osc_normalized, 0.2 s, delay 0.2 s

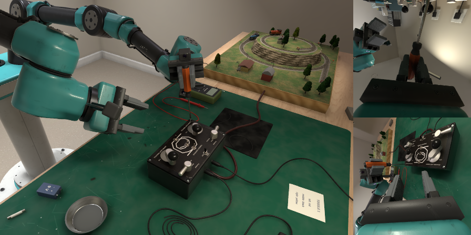R 926 -160 149, 56 66 -50, 25 -71 -66, 44. L 962 1 185, 48 -88 -1, 87 47 16, 17. Camera 1196 -489 465, -37 71 -60, 87 49 4

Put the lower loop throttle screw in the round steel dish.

[0.000, 0.000, 0.000, 0.000, 0.000, 0.000, 0.06, 0.003, -0.001, 0.008, 0.000, 0.000, 0.000, 1.00]
